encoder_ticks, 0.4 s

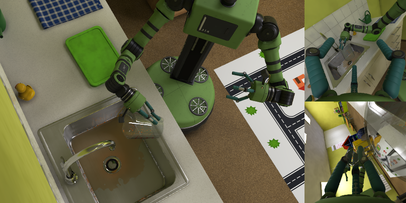R joints 45 24 -5 81 -92 84 23, 605 -139 1115, 33 89 -31, 16 -38 -91, 16. L joints 32 34 3 120 -64 78 -28, 405 106 1239, 7 -100 -7, -100 -7 2, 102. Torso joints 772. Camera 1121 -211 2550, -38 2 -92, -27 95 14
2555,2325,1991,2966,1006,3002,2306,16,2412,2435,2087,3413,1319,2932,1727,102,772

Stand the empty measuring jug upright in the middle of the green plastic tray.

2505,2480,2035,3095,1062,3127,2237,0,2410,2436,2089,3414,1320,2932,1727,102,772
